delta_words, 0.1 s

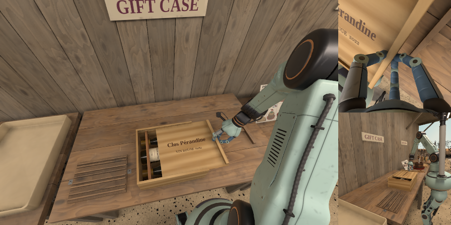R 269 642 365, -36 93 -6, 91 37 17, 8, tips 0 -25 146, 5 3 145, -5 3 145. Base. Camera 1563, 0 75 66, 100 0 0

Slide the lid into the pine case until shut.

R left 53 up 1 near 9 tipleft 1 open 12t500526487i472484476m527485476 B500500500
